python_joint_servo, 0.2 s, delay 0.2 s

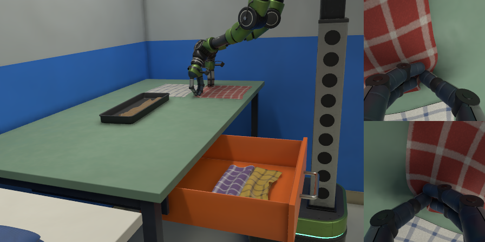R joints -16 12 62 -42 -72 -85, 526 -164 816, 0 0 -100, -41 91 0, 0, tips 0 1 142, 12 7 145, -12 13 145. L joints -25 17 55 -41 -80 -74, 521 94 817, 0 0 -100, 34 94 0, 0, tips 0 2 144, 12 -8 146, -12 -16 145. Torso joints 789. Base. Camera -102 1796 1204, 37 -88 -28, -93 -37 -5
right.servo_j([-0.282, 0.207, 1.079, -0.729, -1.262, -1.488])
right.gripper.move(0.000)
right.move_thumb(0.000, 0.001, 0.142)
right.move_index(0.012, 0.007, 0.145)
right.move_middle(-0.012, 0.013, 0.145)
left.servo_j([-0.437, 0.299, 0.951, -0.711, -1.389, -1.293])
left.gripper.move(0.000)
left.move_thumb(0.000, 0.002, 0.144)
left.move_index(0.012, -0.008, 0.146)
left.move_middle(-0.012, -0.016, 0.145)
torso.move(0.789)
base.move(0.000, 0.000, 0.000)

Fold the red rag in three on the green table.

right.servo_j([-0.287, 0.210, 1.065, -0.732, -1.261, -1.480])
right.move_thumb(0.000, 0.009, 0.138)
right.move_index(0.012, 0.000, 0.142)
right.move_middle(-0.012, 0.005, 0.142)
left.servo_j([-0.441, 0.302, 0.940, -0.713, -1.387, -1.283])
left.move_thumb(0.000, -0.011, 0.137)
left.move_index(0.012, 0.005, 0.141)
left.move_middle(-0.012, -0.008, 0.143)
